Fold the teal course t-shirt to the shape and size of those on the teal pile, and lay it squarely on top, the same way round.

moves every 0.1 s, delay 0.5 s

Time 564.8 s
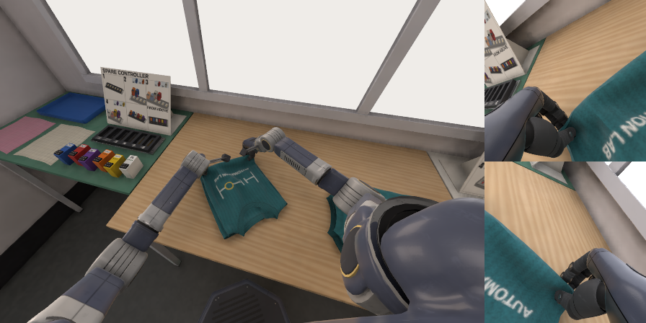C549 R508654389498600504452495587002t518541623i522560627m503557626r487550622l472551609e577607307 L459654368498600505529505404001t519457622i516439626m503443626r488449622l472448609e428617271

R517500495501510500500 L513499514502510500500t501469482
R517499495501510500500 L514499513502510500500
R516499494502510500500 L514498512502509500500r500501500
R516499494502510500500 L513499511502509500500i503526489
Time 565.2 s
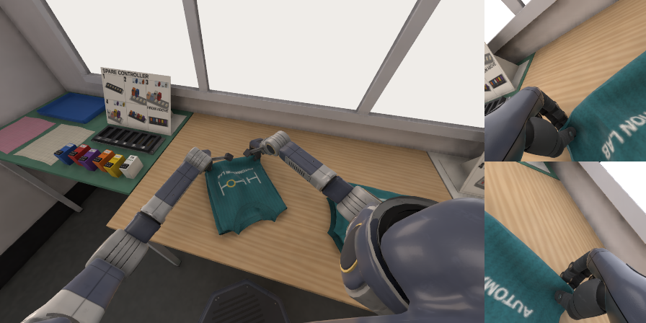C549 R516654388497600507464493593002t518541623i523560627m503557626r487550622l472550609e579610302 L463655374499600507516507402001t519457622i516439626m503443626r488449622l472448609e428613275

R515499493501509500500 L513499510502509499500
R514499493501508500500 L513499509502509499500
R512500493502508500500 L512499508502508500500m501512494
R510499494502507500500 L511499506502507500500t498468482
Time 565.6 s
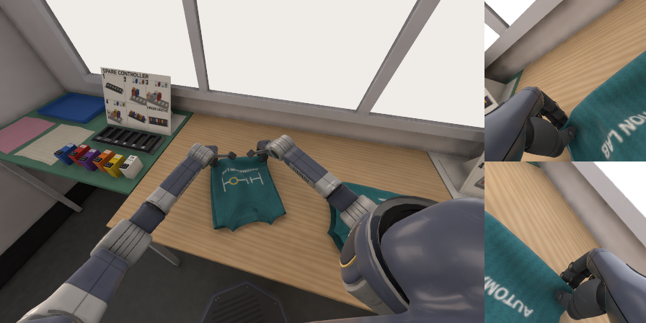C549 R523654387498600510479490597002t517541623i523560627m503557626r487551623l472550609e581613297 L470655381500600510500510400000t520457622i516439626m503443626r488449622l472448609e431609280

R509499494501506499500 L510499505502506499500
R508499494501506499500 L508499504501505499500
Ll500501500
R501499498500501500500t504535481
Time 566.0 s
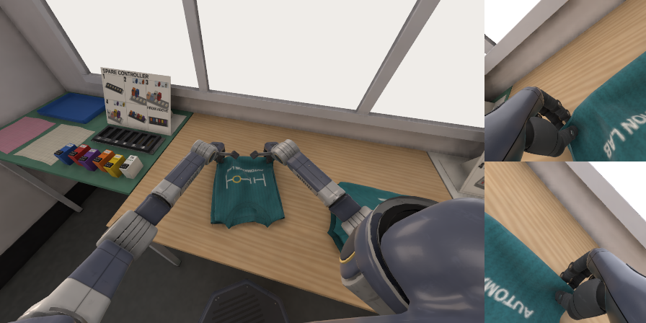C549 R530654384499599512492488599002t517541623i523559627m503557626r487551623l472550609e581617291 L476655386502599512487512402000t523457622i522439627m504444625r488450622l472448609e434606284

L499499499501500500500
Rm502486493
hold
Rr501497499
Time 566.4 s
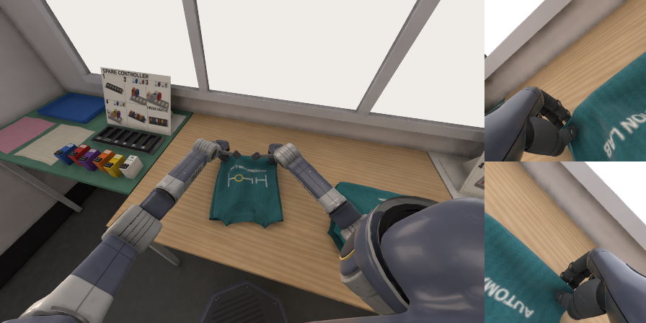C549 R534654382501599514501486599002t516541623i523559627m503557627r487551623l472550609e580620286 L480655389504599513479514403000t524457622i522439627m504444625r488450622l472448609e437603286

R499499499 L499500498
R498499499 L498500498 B500500499
R497499499 L497499498 B500500498
R496499500500499500500 L496499498500499500500 B500501497
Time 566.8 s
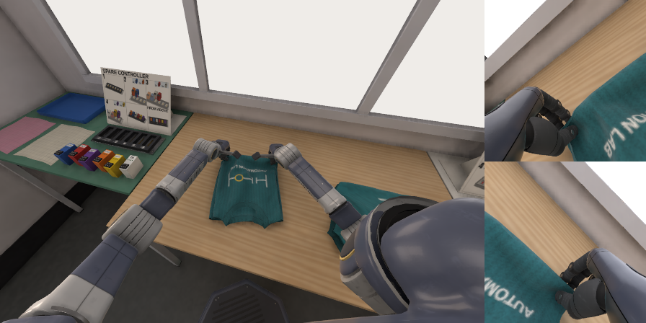C549 R534654382501599514501486599002t516541623i523559627m504558627r487551623l472550609e580620286 L480655389504599514478514403000t524457622i522439627m504444625r488450622l472449609e437603286

R496499500 L496499498 B500501496
R495499500500499500500 L495499498500499500500 B500501495
R494499500501499500500 L494499498500499500500 B500501494
R493499501501499500500 L493499498500499500500 B500501493
